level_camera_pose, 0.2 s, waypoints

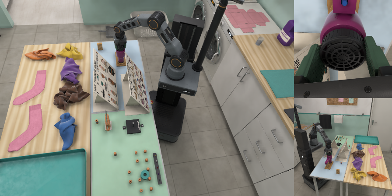R -141 1154 1296, 0 100 1, 93 0 37, 63. Base. Camera 1347, 6 83 56, 100 -7 0
R465789574500600501593500537063 B500500500

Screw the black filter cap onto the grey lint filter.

R465789574500600501589500454055 B499500500
